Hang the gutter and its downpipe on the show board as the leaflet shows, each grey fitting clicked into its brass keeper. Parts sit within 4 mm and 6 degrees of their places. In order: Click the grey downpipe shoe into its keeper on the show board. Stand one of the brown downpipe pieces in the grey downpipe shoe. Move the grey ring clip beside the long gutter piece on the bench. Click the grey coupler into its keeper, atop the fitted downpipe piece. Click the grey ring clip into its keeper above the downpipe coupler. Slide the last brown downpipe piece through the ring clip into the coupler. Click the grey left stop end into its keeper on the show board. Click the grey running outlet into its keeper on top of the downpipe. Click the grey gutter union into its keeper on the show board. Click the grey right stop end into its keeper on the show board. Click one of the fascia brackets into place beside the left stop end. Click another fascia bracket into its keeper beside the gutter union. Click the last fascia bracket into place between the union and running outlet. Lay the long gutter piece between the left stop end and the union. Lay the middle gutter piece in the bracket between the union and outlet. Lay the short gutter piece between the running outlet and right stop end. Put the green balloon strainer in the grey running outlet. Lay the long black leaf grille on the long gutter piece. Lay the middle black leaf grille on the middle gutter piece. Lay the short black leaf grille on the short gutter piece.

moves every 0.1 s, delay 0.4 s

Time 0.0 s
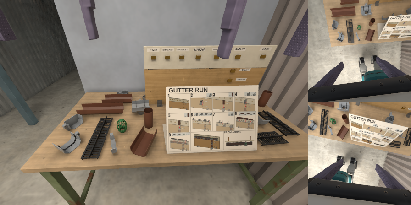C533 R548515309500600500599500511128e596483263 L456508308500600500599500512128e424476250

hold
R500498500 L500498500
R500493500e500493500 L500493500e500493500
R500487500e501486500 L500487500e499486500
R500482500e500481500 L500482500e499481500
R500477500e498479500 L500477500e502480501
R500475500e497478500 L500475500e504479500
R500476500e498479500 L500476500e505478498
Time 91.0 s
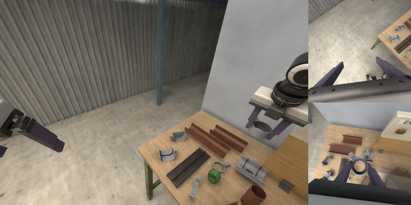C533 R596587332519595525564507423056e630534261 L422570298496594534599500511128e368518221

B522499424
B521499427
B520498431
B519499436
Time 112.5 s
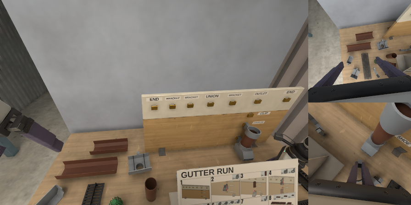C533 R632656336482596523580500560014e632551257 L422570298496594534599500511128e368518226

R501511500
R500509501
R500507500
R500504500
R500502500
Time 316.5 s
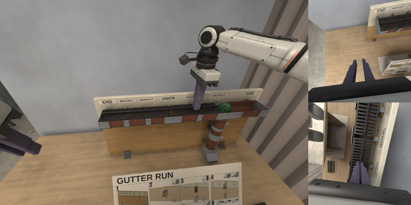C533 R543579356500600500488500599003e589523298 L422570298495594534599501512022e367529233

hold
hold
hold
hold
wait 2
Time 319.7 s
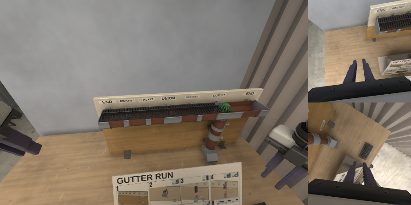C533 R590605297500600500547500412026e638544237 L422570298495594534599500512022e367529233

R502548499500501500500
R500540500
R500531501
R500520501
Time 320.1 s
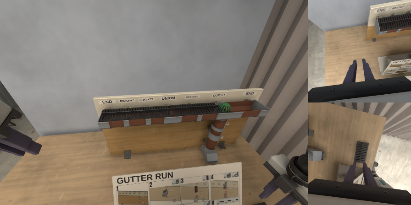C533 R596633290500600500519500402026e638547232 L422570298495594534599501512022e367529233

R500511500
R500505500
hold
hold
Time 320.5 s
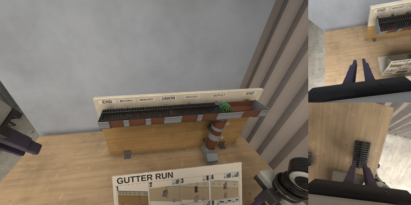C533 R596650290500600499518499402026e637546241 L422570298495594534599501512022e367529233

hold
hold
R499508499
R498516497
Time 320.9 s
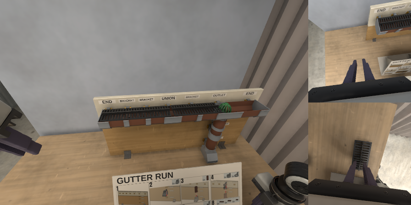C533 R596654290500600500518500402026e637546243 L422570298495594534599501512022e367529233

R499518498
R500515499
R499510499e498504503
R500506500e499504500
Re500502499
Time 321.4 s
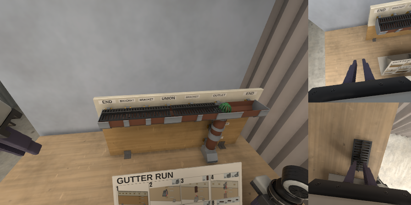C533 R595659289500600500518500402026e637546245 L422570298495594534599501512022e367529233

hold
hold
R500500500501500500474
hold
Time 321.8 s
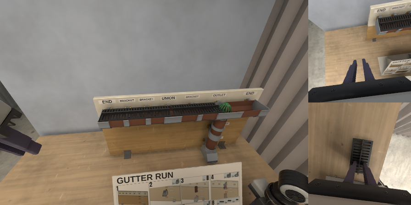C533 R596663289500600500518500402026e636548247 L422570298495594534599501512022e367529233

R500501499
hold
hold
hold
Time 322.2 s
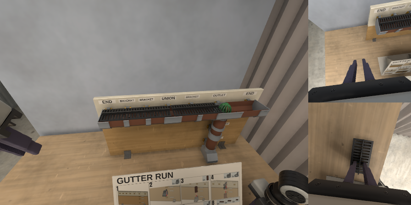C533 R595663289500600501518501402026e636548247 L422570298495594534599501512022e367529233

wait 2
R500487501
R500471501
R500457503
R500448506
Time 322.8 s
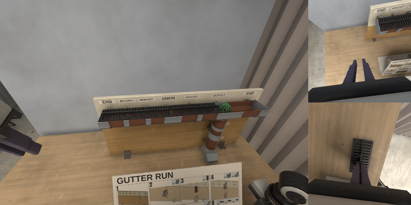C533 R595663289500600501518501402003e636548247 L422570298495594534599501512022e367529233

R500443511
R501443516
R501445520499501500500
R501446524
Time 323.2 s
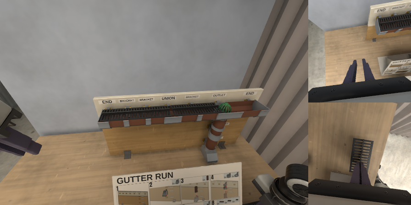C533 R595652290500600501518501402003e638545240 L422570298495594534599501512022e367529233

R501447528499501500500
R502447530
R502448531500501499500
R501450532500501499500
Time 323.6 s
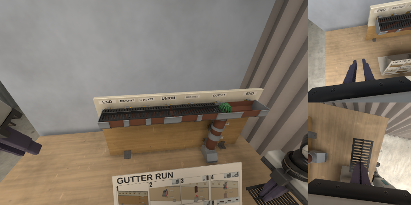C533 R596630295500600501517501402003e638544236 L422570298495594534599501512022e367529233

R500452535e489485535
R500455539500501500500e486482537
R499458542e482480539
R499461544e478480540
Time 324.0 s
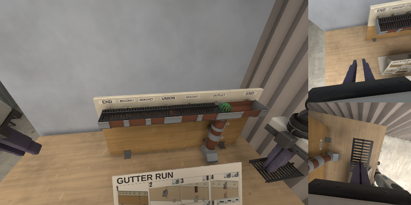C533 R597603309500600500516500401003e637542245 L422570298495594534599501512022e367529233

R498464547501501499500e474479540
R498467549
R497472549
R497477549
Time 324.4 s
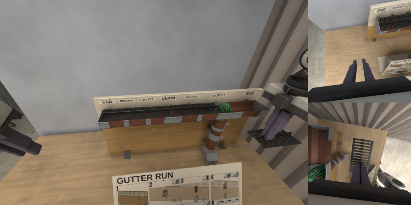C533 R596583326500600499514499401003e630534262 L422570298495594534599501512022e367529233

R498485543501501499500
R498495536
R499509525
R501519514
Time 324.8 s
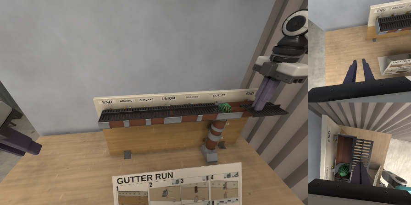C533 R595570344500600499514499401003e616526280 L422570298495594534599501512022e367529233

R502518506
R501511502
R500506500
R500503500
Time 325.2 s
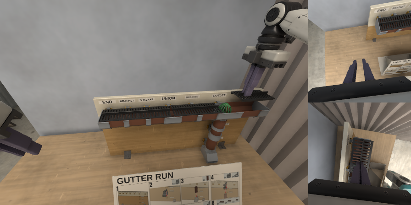C533 R593566362500600499513499401003e601522291 L422570298495594534599501512022e367529233

hold
hold
hold
R501505498500501501500
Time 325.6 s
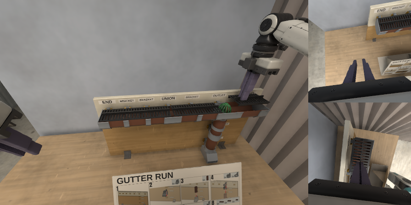C533 R594571363500600500513500401003e601525292 L422570298495594534599501512022e367529233

R502510496
R502512496e509503494
R500511498500500501500
R500509500
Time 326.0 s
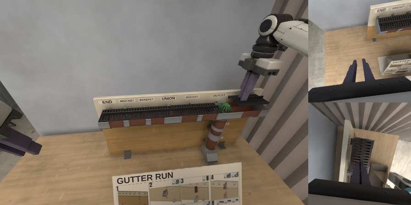C533 R594572363500600500513500401003e602525292 L422570298495594534599501512022e367529233

R500508500
R500506500
R500503501
hold
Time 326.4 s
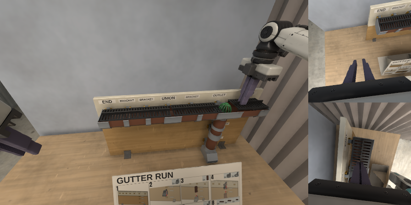C533 R594576362499600500512500401003e605526290 L422570298495594534599501512022e367529233

R500501500
hold
hold
R500501500500500501519
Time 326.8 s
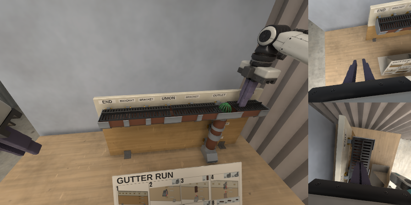C533 R594578362499600500512500401003e606528290 L422570298495594534599501512022e367529233

hold
hold
hold
hold
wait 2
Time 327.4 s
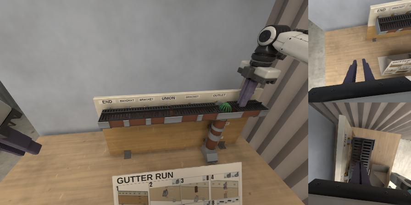C533 R594578362499600500512500401009e606528290 L422570298495594534599501512022e367529233

hold
R500488499
R498477498500498500500
R493474492502492500500
R489478485503485499500
R484487476505477499500
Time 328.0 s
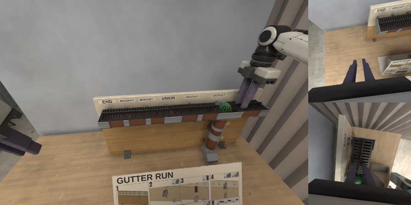C533 R594579362498600500512500401022e606528290 L422570298495594534599501512022e367529233

R477497468507470499500e532504472
R473501462508465498500
R471502458508462497500
R470503457508461496500
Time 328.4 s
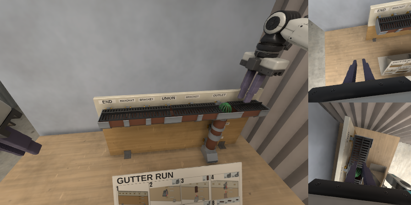C533 R592569358499600502524502403022e608524287 L422570298495594534599501512022e367529233

R470504458508461495500
R472504461508464493500
R474503464507468493500
R478502469506472494500
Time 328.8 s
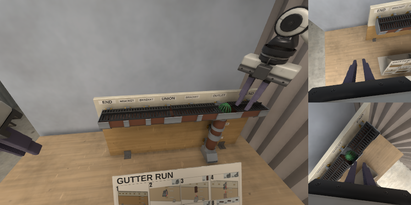C533 R581568343499599515569511428022e621528275 L422570298495594534599501512022e367529233

R481502474505476494500e505499491
R485502480503481495500e502497495
R488501484502486496500
R492501489502490498500
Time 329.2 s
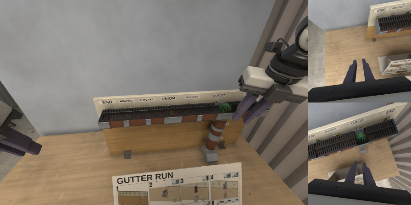C533 R569570325498596527597509476022e627531266 L422570298495594534599501512022e367529233

R495501494501494499500
R498500497500497499500
hold
hold
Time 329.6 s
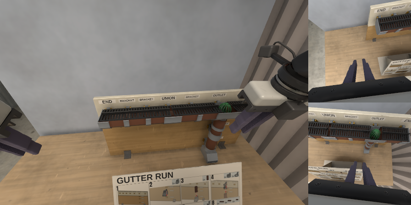C533 R562570316497594533600501506022e629530264 L422570298495594534599501512022e367529233

hold
hold
hold
hold
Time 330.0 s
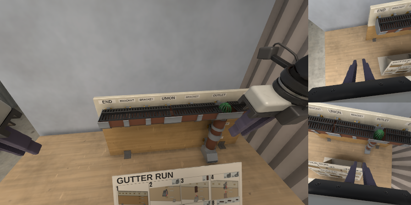C533 R561570314496594534599500512022e629530263 L422570298495594534599501512022e367529233

hold
hold
hold
hold
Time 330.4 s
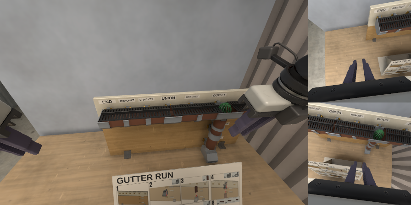C533 R561570314496594533599500512022e629530263 L422570298495594534599501512022e367529233

hold
hold
hold
hold
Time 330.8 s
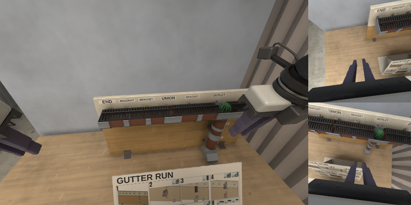C533 R561570314496594533599500512022e629530263 L422570298495594534599501512022e367529233

done
